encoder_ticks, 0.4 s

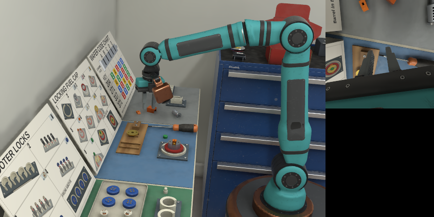R joints 16 3 105 1 72 -115, 652 -170 880, 1 1 -100, -99 -15 -1, 28. Camera 905 1481 1627, -17 -90 -41, -99 16 5
2233,2081,3243,2056,2864,737,28

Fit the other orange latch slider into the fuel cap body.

2295,2137,3201,2050,2853,594,28
